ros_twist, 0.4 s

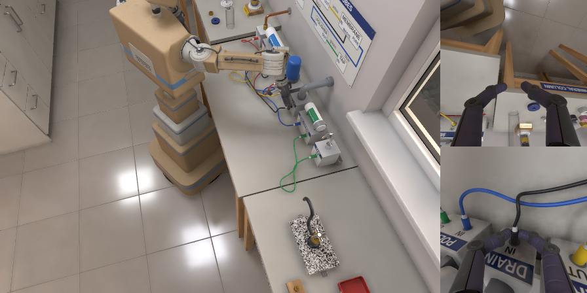R 336 -548 49, 0 -38 -92, 47 81 -34, 7, tips 0 -10 144, 0 14 145. L 317 243 125, 31 -4 -95, 25 97 4, 24, tips 0 21 146, 0 -19 146. Base. Camera -567 -1097 1328, 32 42 -85, 72 -69 -6

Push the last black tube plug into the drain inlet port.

right_twist: {linear: {x: -0.003, y: 0.000, z: 0.000}, angular: {x: 0.00, y: 0.00, z: 0.00}}
right_gripper: {position: 0.004}
right_thumb: {thumb_x: 0.000, thumb_y: -0.082, thumb_z: 0.050}
right_index: {index_x: 0.000, index_y: 0.114, index_z: 0.085}
left_twist: {linear: {x: -0.001, y: 0.000, z: 0.001}, angular: {x: 0.00, y: 0.00, z: 0.00}}
left_gripper: {position: 0.024}
left_thumb: {thumb_x: 0.000, thumb_y: 0.000, thumb_z: 0.000}
left_index: {index_x: 0.000, index_y: 0.000, index_z: 0.000}
cmd_vel: {linear: {x: 0.000, y: 0.000}, angular: {z: 0.000}}
